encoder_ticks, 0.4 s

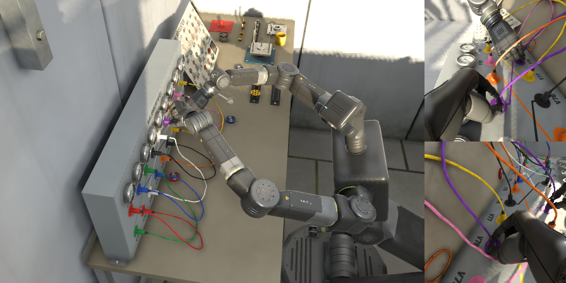R joints 116 40 -87 73 103 -45 -76, 748 -179 75, 76 -7 -64, 3 100 -6, 1, tips 15 35 124, 17 58 125, 7 46 62, -10 43 56, -22 42 51. L joints 124 15 -81 57 103 -46 -61, 746 -17 192, 75 -10 -65, 0 99 -15, 1, tips 17 -35 123, 16 -58 125, 7 -45 62, -10 -43 56, -22 -42 51. Torso joints 112. Base. Camera 401 1030 1182, 13 -69 -71, -98 -18 0
3372,2499,1056,2875,3224,1534,1178,1,15,35,124,17,58,125,7,46,62,-10,43,56,-22,42,51,3455,2220,1122,2692,3217,1524,1354,1,17,-35,123,16,-58,125,7,-45,62,-10,-43,56,-22,-42,51,112,0,0,2048

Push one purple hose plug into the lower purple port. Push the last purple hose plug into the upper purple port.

3363,2479,1065,2825,3233,1531,1142,0,19,71,106,23,24,107,7,46,62,-10,43,56,-21,41,51,3443,2200,1134,2632,3227,1518,1306,0,18,-67,108,23,-25,107,7,-45,62,-11,-43,55,-22,-42,51,111,0,0,2048
